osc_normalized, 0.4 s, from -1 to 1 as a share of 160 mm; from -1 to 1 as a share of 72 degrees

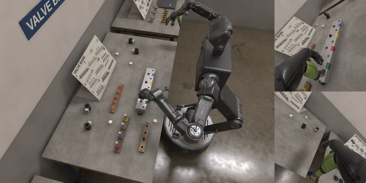R 334 -471 219, -1 0 -100, 100 0 -1, 96, tips 15 -12 123, 23 106 124, 6 106 125, -10 40 66, -21 39 60. L 411 263 96, 4 -2 -100, -72 70 -4, 25, tips 15 -27 124, 24 -66 125, 6 -67 125, -10 -40 65, -22 -40 59. Base. Camera 281 1034 1212, 15 -59 -80, -97 -24 -1

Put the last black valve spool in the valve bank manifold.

[-0.002, 0.000, 0.001, 0.000, 0.000, 0.000, -1.00, 0.000, 0.000, 0.000, 0.000, 0.000, 0.000, 0.000, 0.000, 0.000, 0.000, 0.000, 0.000, 0.000, 0.000, 0.000, -0.120, 0.618, 0.005, -0.004, 0.004, -0.041, 0.49, 0.000, 0.000, 0.000, 0.000, 0.000, 0.000, 0.000, 0.000, 0.000, 0.000, 0.000, 0.000, 0.006, 0.006, 0.005, 0.000, 0.000, 0.000]
